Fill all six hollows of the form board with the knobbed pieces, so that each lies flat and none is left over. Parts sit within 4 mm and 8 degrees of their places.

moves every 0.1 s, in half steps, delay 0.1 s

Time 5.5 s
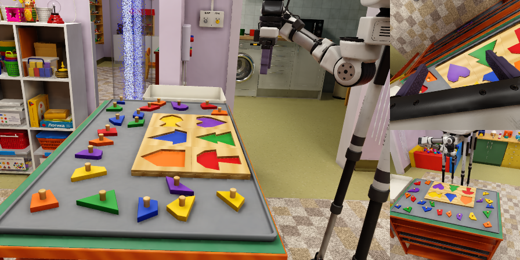C519 R557537505499600500471500404110e584501588

hold
B504499503
B513497510
B527495519
B540493529
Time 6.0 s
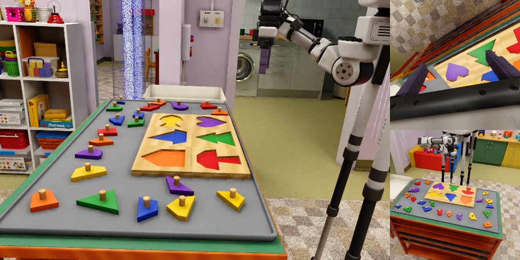C519 R553536504499600500473500404110e577501588

B551491537
B558489543
B562489545
B563489546
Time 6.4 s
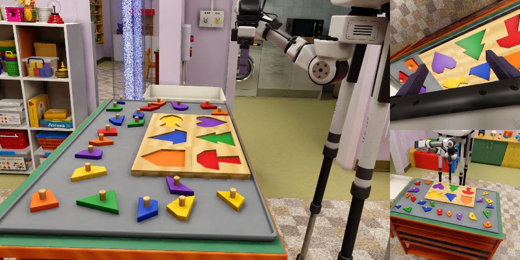C519 R534536497499600500485500401110e548501584

B561489545
B556490541
B548492535
B537493527
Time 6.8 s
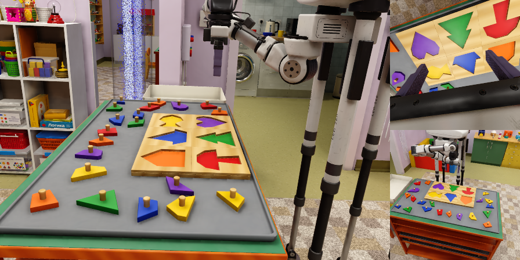C519 R514537488499600500497500400110e518501576

B524495518
B510498508
hold
hold
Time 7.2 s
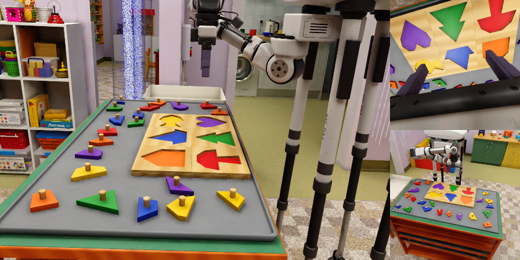C519 R509537485499600500500500400110e510501573

hold
hold
hold
hold
R484500521500506500460
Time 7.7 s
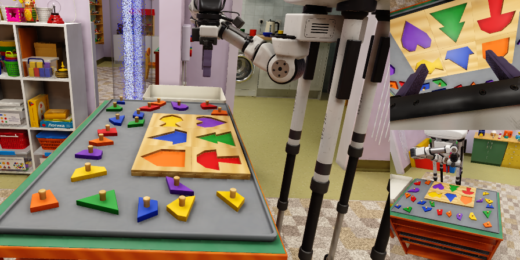C519 R510537485499600500500500400110e510501573

R464502544500514500460
R446506566500522500460
R436512578500528500460
R431516585500532500460
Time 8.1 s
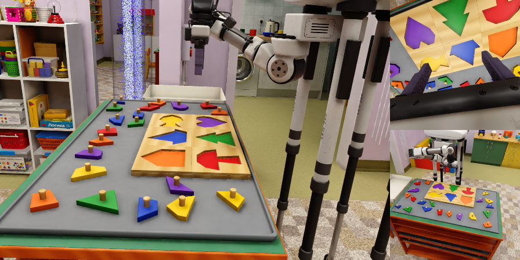C519 R502537495499600500489500401082e515505583

R431520585501532501460
R433522584501532501460
R433524584500534500462e546498544
R433528584500536500500e552482539
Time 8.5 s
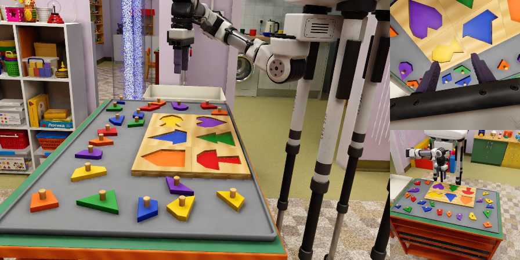C519 R488542513500600500466500406044e524509594

R433528584501536501500e541492533
R433530584501536501500e527510527
R433532584500536500500
R434534582500538500500
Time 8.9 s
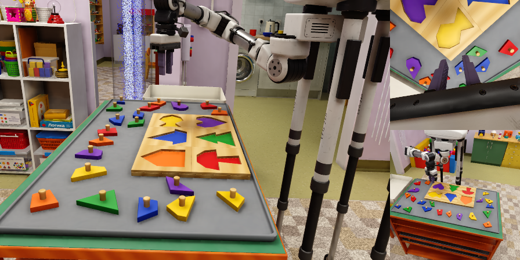C519 R474548531500600500442500418028e530510600

R433534581501538501500
R433534581501536501500
R434532582501536501500
R434532582501536501500
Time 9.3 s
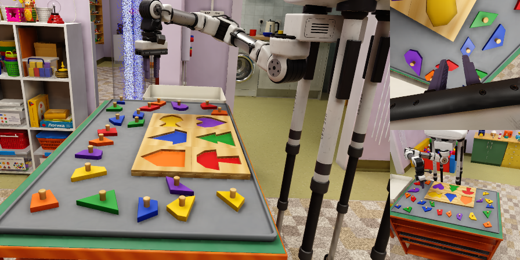C519 R460555549500600500422500437028e531513602

R433532581501536501500
R433534581501536501500
R433534581501536501500
R433536581501534501500
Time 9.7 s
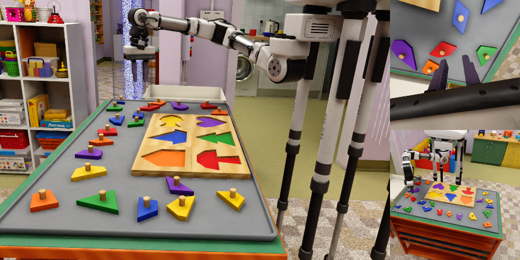C519 R446562566500600501409500460028e528517601

R432538579501532501500
R433542578501532501500
R436544575501530501500
R447544563501526501500
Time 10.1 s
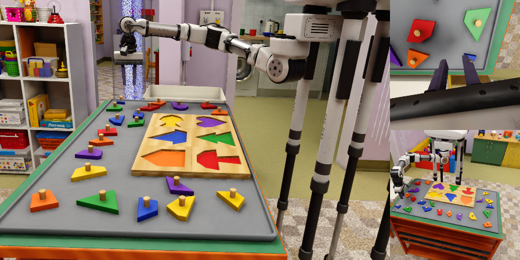C519 R433570584500600501401501483028e520522596

R456542549501520501500
R470530530500512503500
R484518515
R493506504
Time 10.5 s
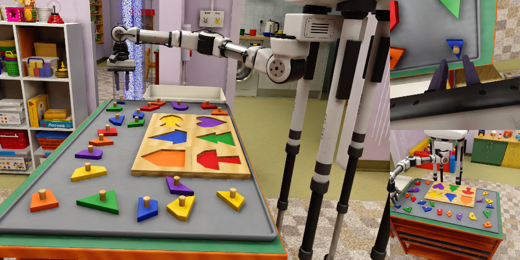C519 R425578593500600500400500496028e516526592

R497502500500500500500
hold
hold
R499518484
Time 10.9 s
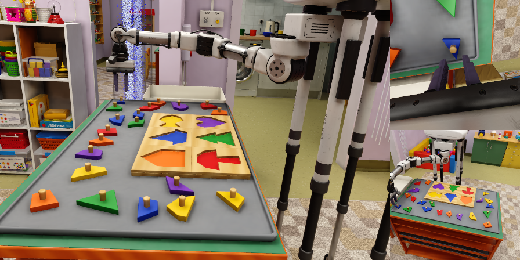C519 R425578593500600500400500496028e515527591

R501534472
R500544476
R500538492
R500524497
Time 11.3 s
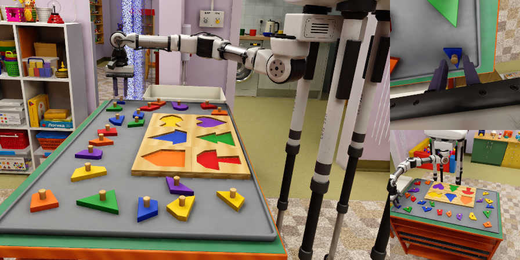C519 R425585590500600501400500496028e515530592

hold
hold
R500500500500500500472
hold
hold
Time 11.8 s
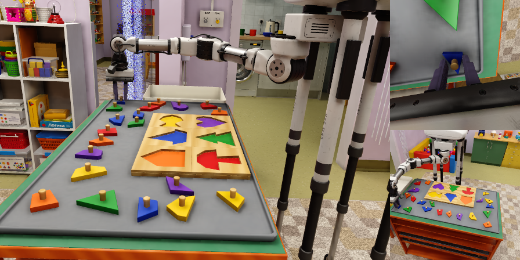C519 R425587589500600501400500496028e515531592

hold
hold
hold
hold
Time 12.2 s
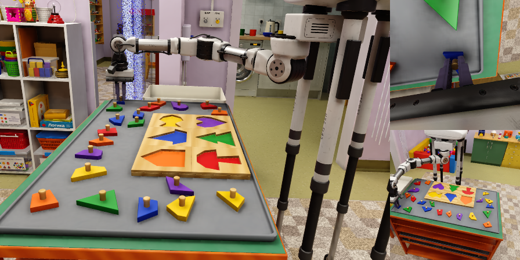C519 R425587589500600501400500496012e515531592

hold
R505474493500508500500
R509450481500518500500
R522446453500532500500
R537460425500544500500
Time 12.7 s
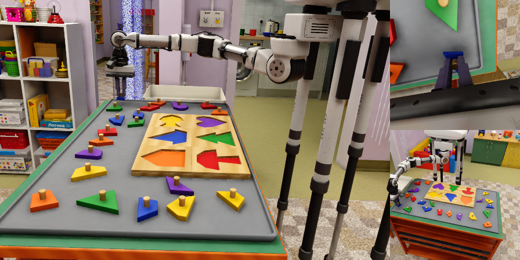C519 R427579585500600501400500508012e517526593

R545474407500554500500
R548482399500558500500
R549490397499560499500
R549492397497560500500
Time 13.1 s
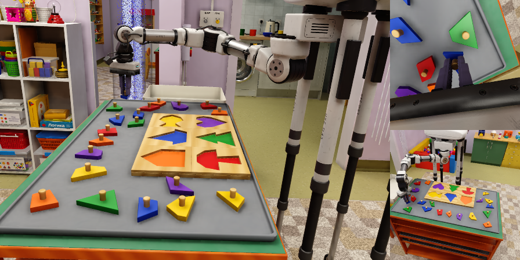C519 R435575567499600502409499542012e520523596

R549494397497562500500
R549496397499564499500
R549498397499564499500
R549500397500566500500
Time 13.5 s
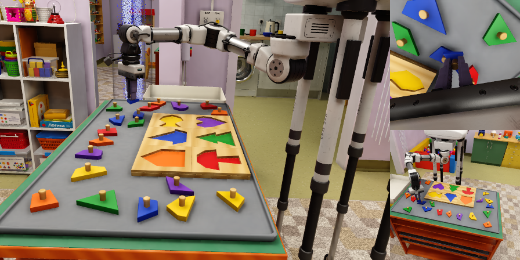C519 R446574543500600501441499581012e520517594

R549500397500566500500
R549498397500566500500
R549500397499564499500
R548500399497564500500
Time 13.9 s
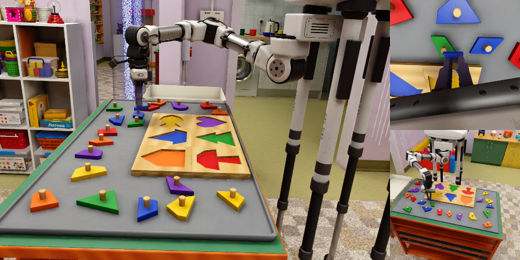C519 R456574521500600501484499599012e516512588

R548502399500562500500
R549502397500562500500
R549504397500560500500e468484445
R549506400499556499500e462512448
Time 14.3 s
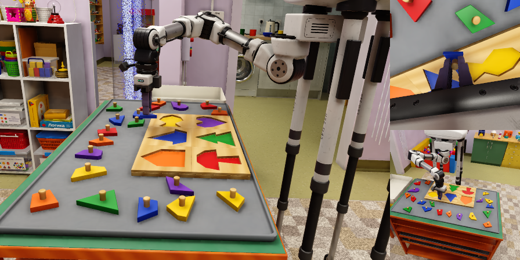C519 R466575499499600501528499596012e510508577

R546512406499552499500e461520446
R540518414500546500500e467508443
R528524442499532501500
R514526471499516501500
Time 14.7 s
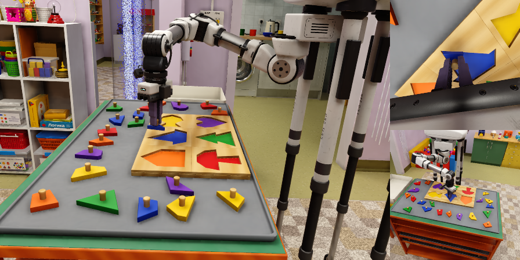C519 R474578482499600501556500583012e503510567

R503518492
R500506497500502500500
hold
hold
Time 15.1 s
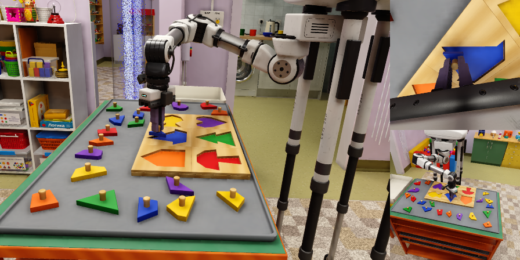C519 R475581480499600500558500581012e503511566

R497500503
R494502505
R496504504
R499508501
R499510499
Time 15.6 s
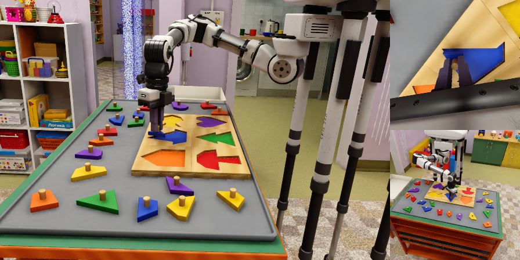C519 R474581481499600500558500581012e503511566

R499510499
R500508500
R500508500
R497510500
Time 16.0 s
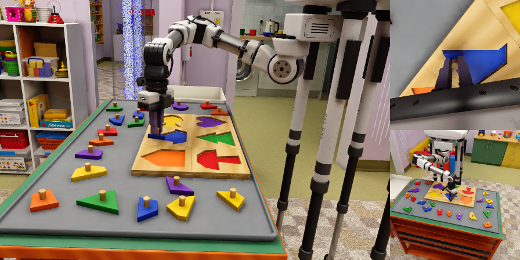C519 R474583481499600500558500581012e502512566

R496510498
R497506500
hold
hold
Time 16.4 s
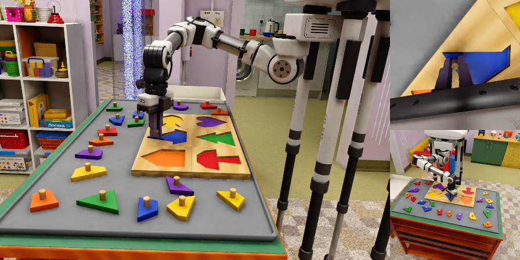C519 R473585481499600500558500581012e502513566

R500500500500500500515
hold
hold
hold
hold
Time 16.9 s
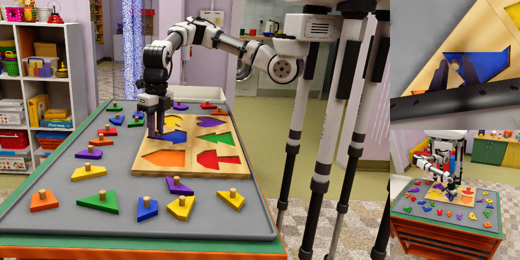C519 R473585481499600500558500581027e502513566

hold
R499488501500498500500
R494466503500494500500
R477456508500486500500
R451462518500476500500
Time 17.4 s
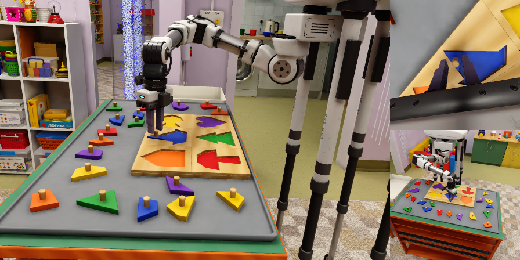C519 R471579482499600500554500584027e503511566

R432478527501468499500
R422490531501464499500
R421496529500464500500
R420500531500464500500
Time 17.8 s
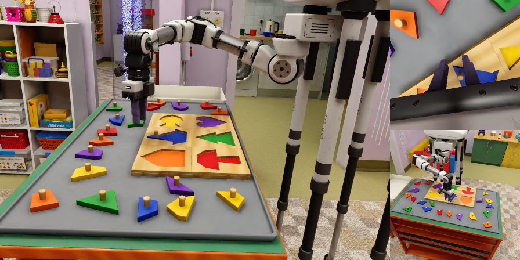C519 R456576488500600501532499595027e502513566

R420506531500466500500
R422510531501468501500
R434512526500474503500
R453512519499482501500
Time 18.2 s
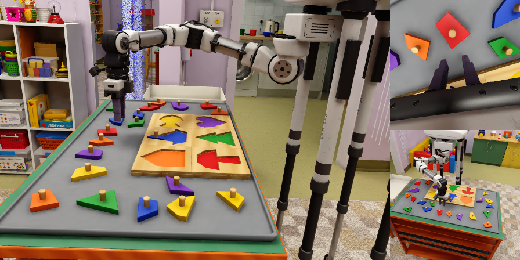C519 R441577494500600501510499599027e499518563

R471508510500490500500
hold
hold
hold
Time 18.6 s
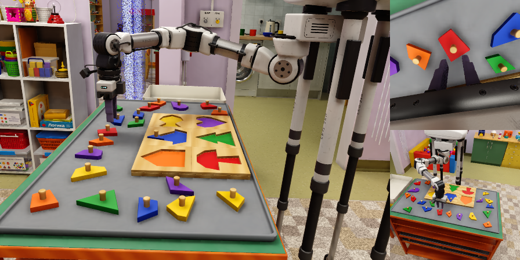C519 R437578496500600501506499600027e498519561

hold
R484516501
R472534502
R477544502
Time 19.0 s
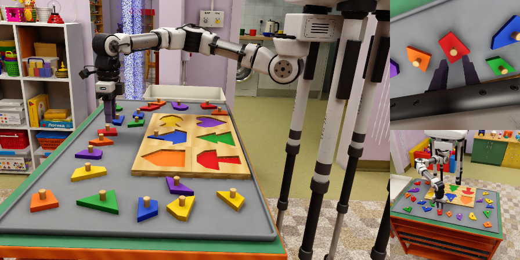C519 R434582496500600501506499600027e497521560

R490538501
R497522500
hold
hold
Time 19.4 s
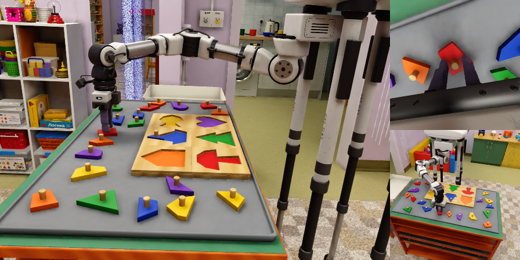C519 R433587496500600501506499600027e497524559

R500500500500500500472
hold
hold
hold
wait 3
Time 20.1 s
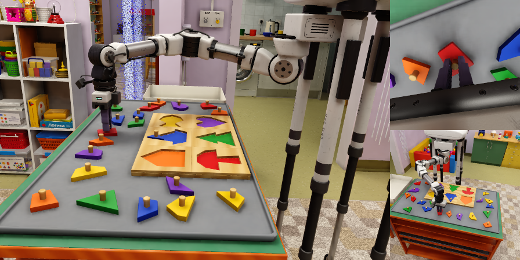C519 R433587496500600501506499600013e497524559

hold
R506474497
R517452492500502500500
R545446478501506501500
R572458463500508500500
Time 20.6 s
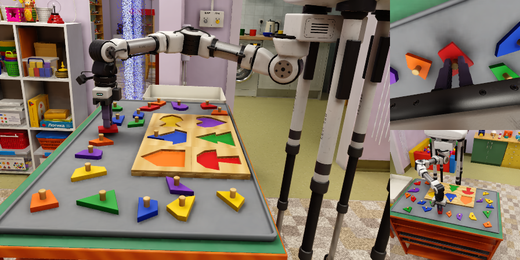C519 R435581495500600501507499600013e498519560

R592472453500508500500
R598482450500510500500
R600490449499510499500
R600492449499510499500e503488497
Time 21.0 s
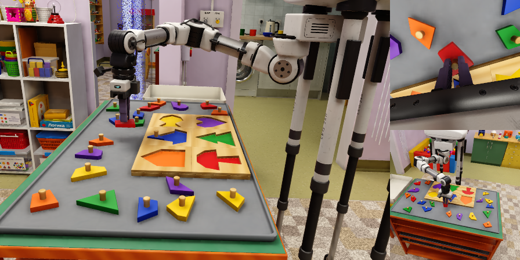C519 R454575485499600501514499599013e500513562

R600494449499510499500
R600498449500510497500
R601498447501510499500
R601498447500510500500
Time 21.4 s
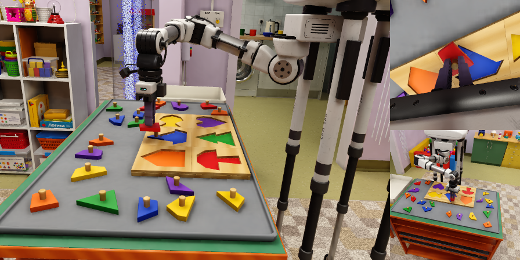C519 R475575474500600501521499598013e500510559

R600498449500510500500
R598500450499510499500e490494460
R598502447499510499500e482516454
R600504449499510499500e481520447
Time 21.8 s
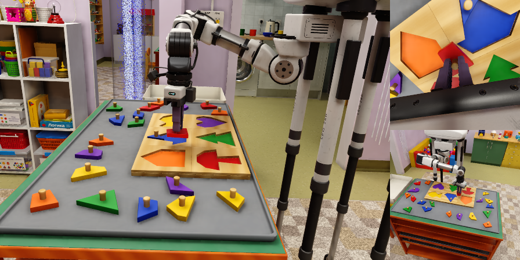C519 R496574463499600501528500596013e498509551

R600504449500508500500e487504439
R598506450500508500500
R594512451500508500500
R582518457499508499500
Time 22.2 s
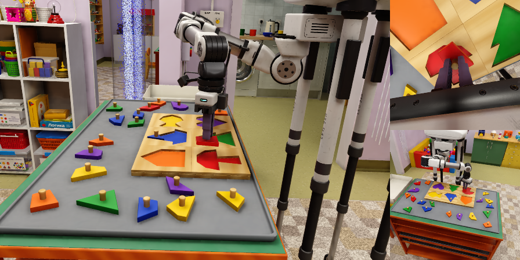C519 R516576452499600500534500594013e496508537

R555524471
R526526487
R507518496
R501506499
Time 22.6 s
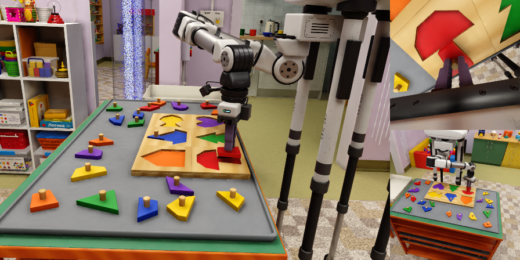C519 R526580446499600500537500593013e496509530

hold
hold
R500504500500502500500
R500508497
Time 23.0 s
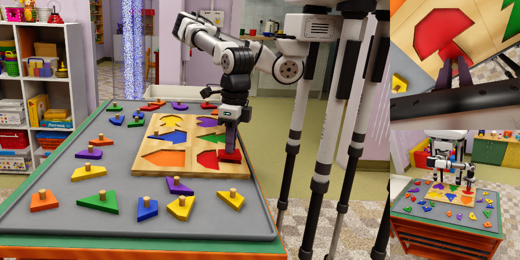C519 R526581446499600500537501593013e496509530

R500510497
R499508499
R500508500
R501510501
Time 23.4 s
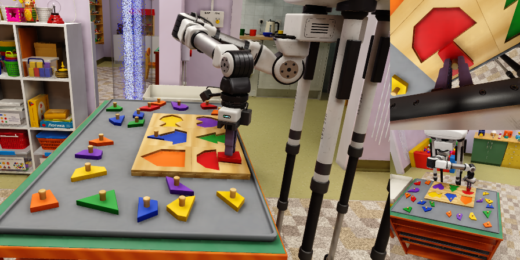C519 R526583446499600500538501593013e495510529

R501510501
R500510500
R500506500
hold
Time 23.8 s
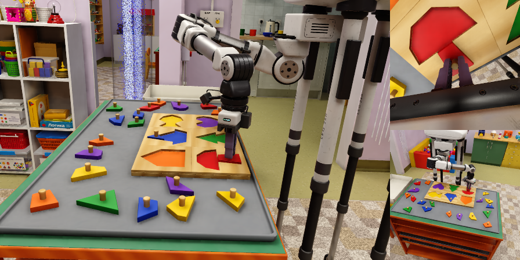C519 R526585446499600500538500593013e495511529

hold
R500500500500500500515
hold
hold
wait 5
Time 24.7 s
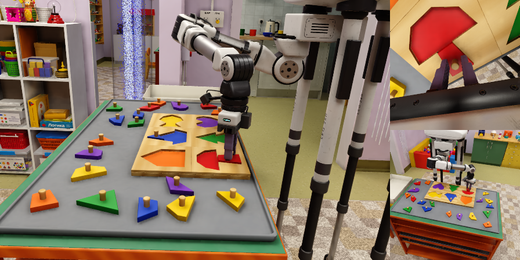C519 R526585446499600500538501593028e495511529

R500486497500498500500
R500462494500494500500
R501450477500488500500
R502454446501482501500
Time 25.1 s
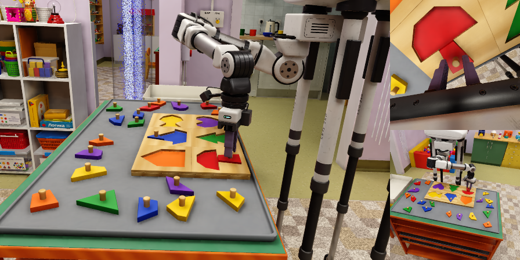C519 R526580445499600500535501594028e496508528

R503468418500476500500
R503484400500470500500
R503496394500468500500
R504504393500468500500e518528396
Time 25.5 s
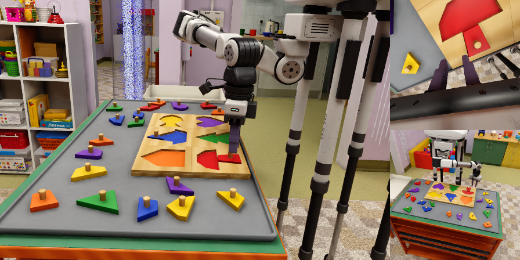C519 R527574427500600500517500599028e498509510

R504510395500470500500
R503518402499472501500
R503520421499478501500
R502518446499486501500
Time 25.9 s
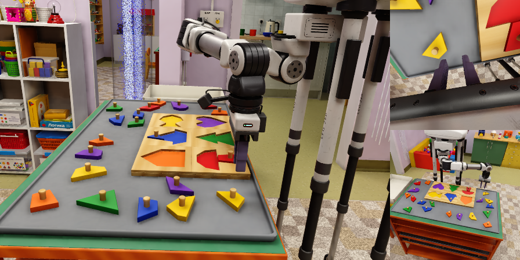C519 R528576406500600501496499600028e503515491

R500514470
hold
hold
hold
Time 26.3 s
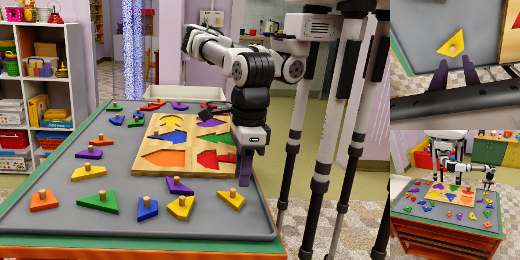C519 R528578401500600500492500600028e504517488

hold
R485516498
R470534497
R473542498
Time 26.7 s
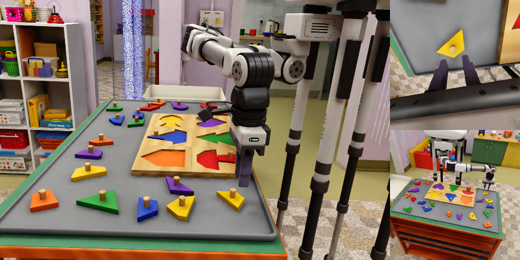C519 R526580401499600500492500600028e504518488

R489538500
R499524499
hold
hold
